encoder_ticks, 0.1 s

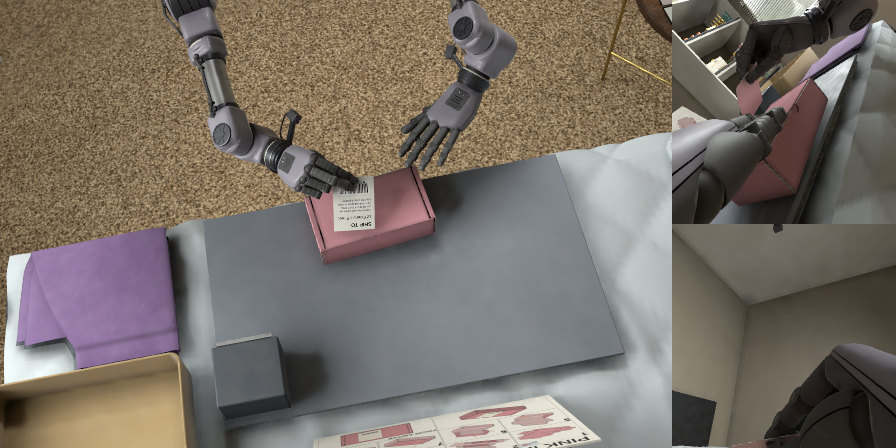R joints -24 -8 104 118 -42 -95, 387 -5 856, 61 73 -32, 55 -11 83, 0, tips 15 41 124, 21 51 126, 5 53 124, -12 43 56, -28 40 51. L joints -28 20 118 67 -55 -69, 305 194 750, 22 -27 -94, -47 81 -34, 29, tips 55 -104 74, 30 -143 97, 5 -153 102, -20 -144 98, -44 -122 85. Torso joints 540. Base. Camera 1212 -178 2216, -48 8 -87, 31 95 -9
1773,1958,3232,3387,1572,968,0,15,41,124,21,51,126,5,53,124,-12,43,56,-28,40,51,1730,2272,3388,2813,1425,1263,29,55,-104,74,30,-143,97,5,-153,102,-20,-144,98,-44,-122,85,540,0,0,2048

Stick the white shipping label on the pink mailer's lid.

1783,1968,3215,3404,1559,973,0,16,49,121,20,45,123,5,50,123,-12,43,56,-27,40,51,1747,2270,3384,2807,1402,1269,29,55,-105,74,31,-143,97,5,-153,102,-20,-144,98,-44,-122,85,540,0,0,2048
